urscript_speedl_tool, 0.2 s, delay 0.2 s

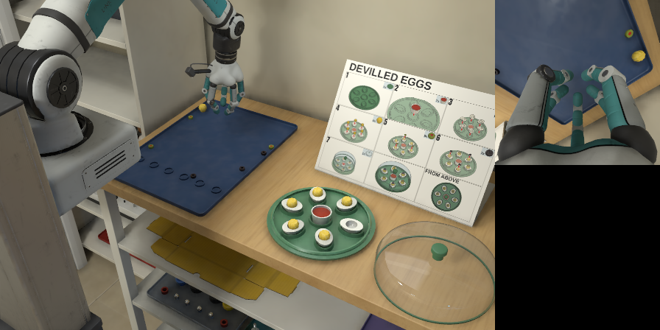R -101 770 1365, -12 99 3, 61 5 79, 32, tips 0 -24 147, 23 -8 147, 14 20 147, -14 20 147, -23 -7 147. Base. Camera 867, -2 58 81, 100 4 0

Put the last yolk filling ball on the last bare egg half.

speedl(in_tool([0.215, 0.103, 0.026, 0.02, 0.06, 0.00]), a=5)
rq_move(202)
set_thumb([0.000, 0.000, 0.000])
set_index([0.000, 0.000, 0.000])
set_middle([0.000, 0.000, 0.000])
set_ring([0.000, 0.000, 0.000])
set_little([0.000, 0.000, 0.000])
set_base([0.000, 0.000, 0.00])
